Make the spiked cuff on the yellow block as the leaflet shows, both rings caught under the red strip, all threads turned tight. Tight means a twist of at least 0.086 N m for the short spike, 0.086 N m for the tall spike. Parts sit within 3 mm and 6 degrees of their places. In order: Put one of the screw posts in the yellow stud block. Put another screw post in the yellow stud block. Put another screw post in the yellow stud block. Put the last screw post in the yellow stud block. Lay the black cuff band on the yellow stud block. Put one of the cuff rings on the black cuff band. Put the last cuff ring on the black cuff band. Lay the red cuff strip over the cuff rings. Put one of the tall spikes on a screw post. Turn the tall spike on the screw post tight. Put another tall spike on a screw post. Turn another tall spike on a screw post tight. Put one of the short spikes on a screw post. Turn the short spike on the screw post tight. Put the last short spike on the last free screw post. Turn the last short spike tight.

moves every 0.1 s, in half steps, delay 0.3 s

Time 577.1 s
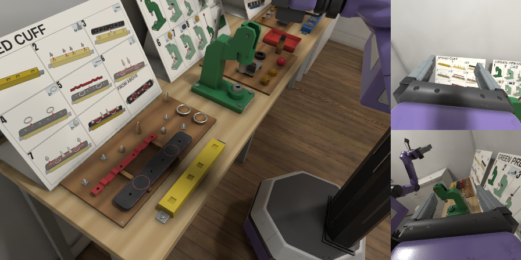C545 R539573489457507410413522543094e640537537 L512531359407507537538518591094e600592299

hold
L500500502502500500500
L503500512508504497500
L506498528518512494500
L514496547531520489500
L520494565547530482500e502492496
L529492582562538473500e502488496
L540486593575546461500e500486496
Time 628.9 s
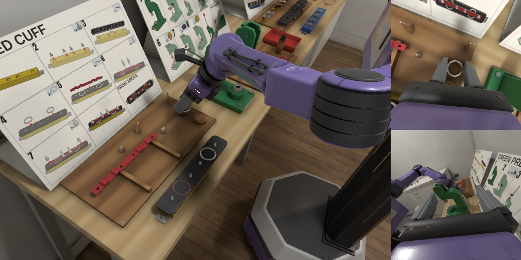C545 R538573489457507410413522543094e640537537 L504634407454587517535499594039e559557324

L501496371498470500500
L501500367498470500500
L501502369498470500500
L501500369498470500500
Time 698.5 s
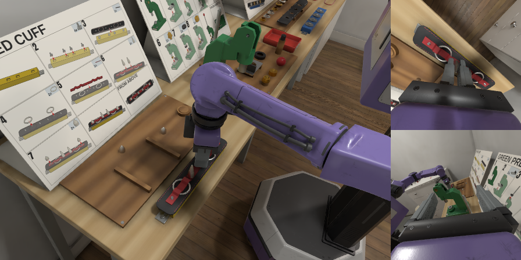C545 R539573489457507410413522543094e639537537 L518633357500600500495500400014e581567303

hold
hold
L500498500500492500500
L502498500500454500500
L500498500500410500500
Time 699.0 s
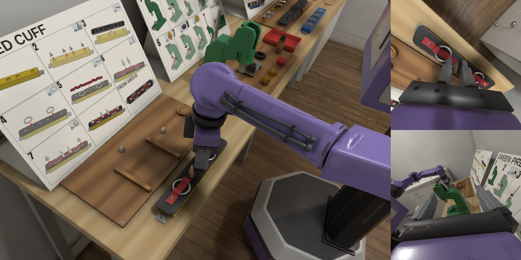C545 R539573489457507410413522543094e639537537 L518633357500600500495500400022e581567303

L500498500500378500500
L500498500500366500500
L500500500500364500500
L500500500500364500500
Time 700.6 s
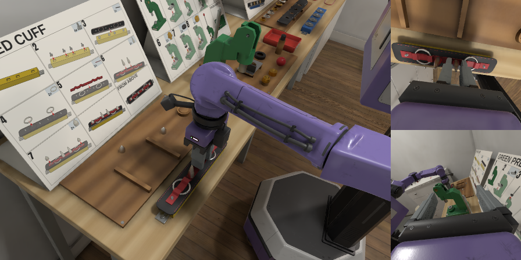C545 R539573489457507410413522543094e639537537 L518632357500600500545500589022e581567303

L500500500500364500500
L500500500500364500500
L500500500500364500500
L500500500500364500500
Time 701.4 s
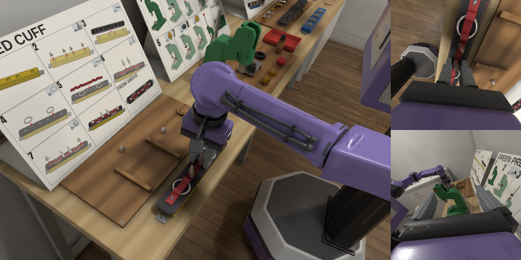C545 R539573489457507410413522543094e639537537 L518632357500600500407500536022e581567303

L502500500500364500500
L502500500500372500500
L500500500500410500500
L500498500500454500478
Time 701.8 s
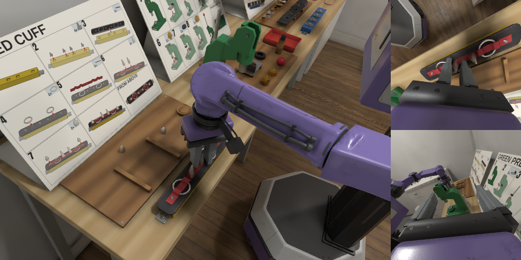C545 R539573489457507410413522543094e639537537 L518632357500600500407500464022e581567303

hold
hold
hold
hold
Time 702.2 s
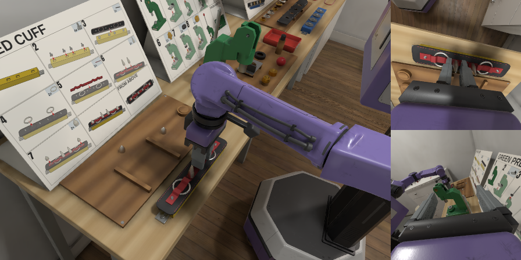C545 R539573489457507410413522543094e639537537 L518632357500600500452500412014e581567303

hold
L500500500500546500500
L500500500500592500500
L500500500500626500500
L500500500500634500500
L500500500500636500500
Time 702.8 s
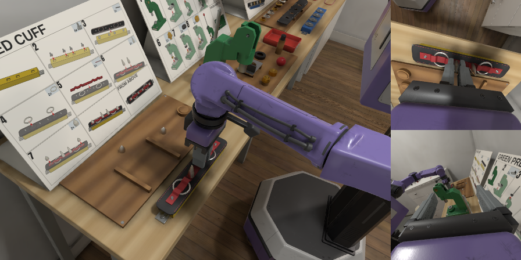C545 R539573489457507410413522543094e639537537 L518632357500600500447500415014e581567303

L502500500500636500500
L502500500500636500500
L502500500500636500500
L502500500500636500500
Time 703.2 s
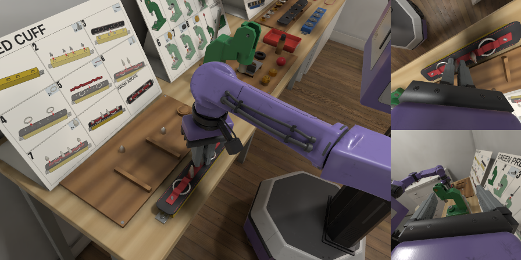C545 R539573489457507410413522543094e639537537 L518632357500600500403500478014e581567303

L502500500500636500500
L502500500500636500500
L502500500498636500500
L502500500498638500500
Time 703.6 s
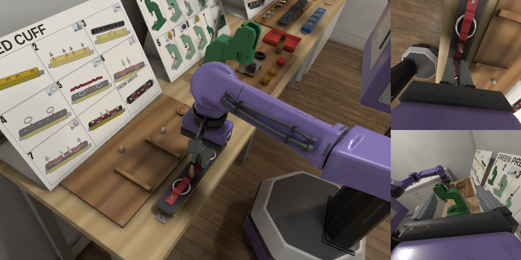C545 R538573489457507410413522543094e639537537 L517632357500600500418499557014e581567303

L502500500498638500500
L502500500500636498500
L502500500500636498500
L502500500500636498500
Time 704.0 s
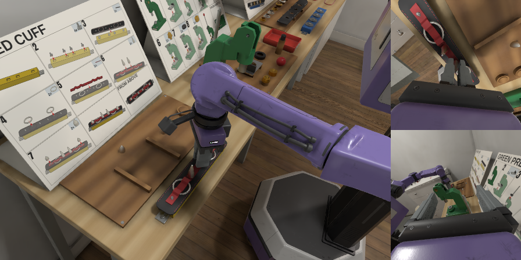C545 R538573489457507410413522543094e639537537 L518632357499600500487500599014e581567303

L502500500500636500500
L502500500500636500500
L500500500500636500500
L500500500500636498500
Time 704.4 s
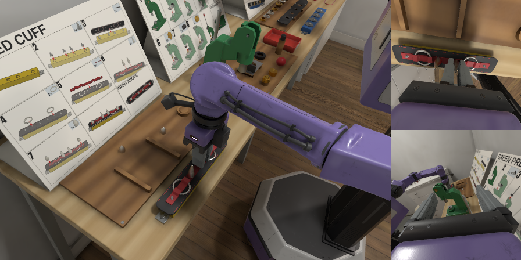C545 R539573489457507410413522543094e639537537 L518632357500600500565500576014e580567303

L500500500500636498500
L502500500500636500500
L502500500500636500500
L502500500500636500500
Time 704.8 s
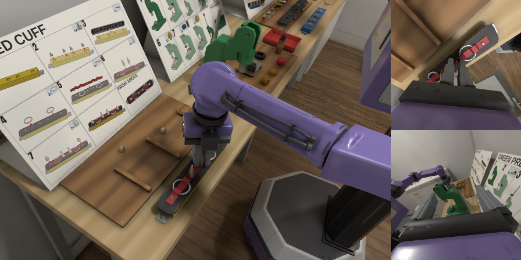C545 R539573489457507410413522543094e639537537 L518632357500600500600500503014e580567303

L502500500500636498500
L500500500500636498500
L500500500500630498500
L500500500500590500500
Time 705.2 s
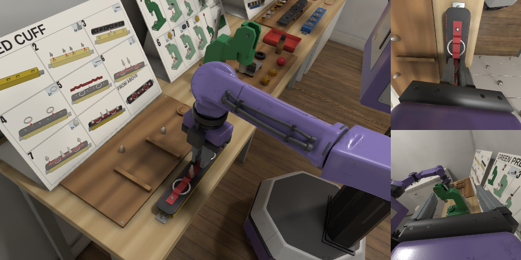C545 R539573489457507410413522543094e639537537 L518632357499600500570500428014e581567303

L500500500500546500500
hold
hold
hold
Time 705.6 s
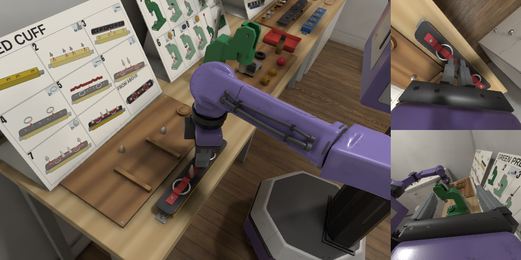C545 R539573489457507410413522543094e639537537 L518632357500600500502500400014e580567303

L500500500500500500510
L500500500500500500508
hold
hold
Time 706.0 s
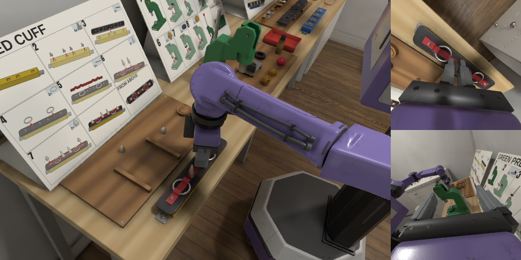C545 R539573489457507410413522543094e639537537 L518632357500600500496500400014e580567303

L500498500500492500500
L500498500500454500500
L500498500500410500500
L500498500500378500500
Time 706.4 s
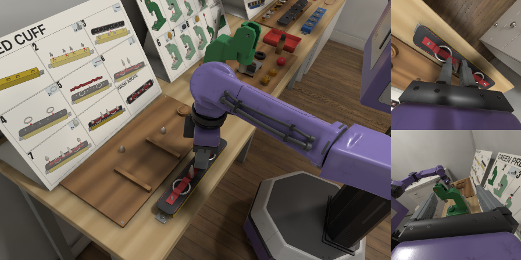C545 R539573489457507410413522543094e639537537 L518633357500600500496500400022e580567303

L500500500500366500500
L502500500500364500500
L502500500500364500500
L500500500500364500500
